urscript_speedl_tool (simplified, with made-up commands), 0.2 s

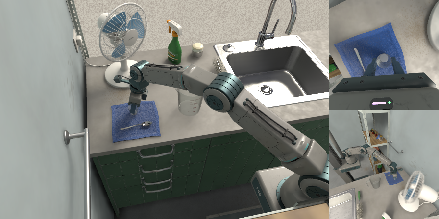R -134 900 759, -22 98 3, 10 -1 100, 43. Camera 948, 0 77 64, 100 0 0

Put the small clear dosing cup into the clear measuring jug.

speedl(in_tool([0.012, 0.001, -0.053, 0.00, 0.00, 0.00]), a=5)
rq_move(160)
